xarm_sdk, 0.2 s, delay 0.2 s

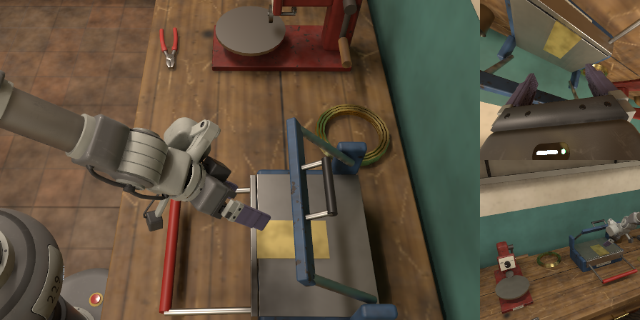R 571 51 248, 66 8 -75, -52 76 -38, 94. Camera 565 -298 923, 0 55 -84, 100 1 0
arm.set_servo_cartesian([570.7, 51.1, 248.3, -152.9, 32.9, -130.1])
arm.set_gripper_position(850)

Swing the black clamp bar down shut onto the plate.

arm.set_servo_cartesian([569.5, 50.5, 295.4, -148.6, 20.7, -113.7])
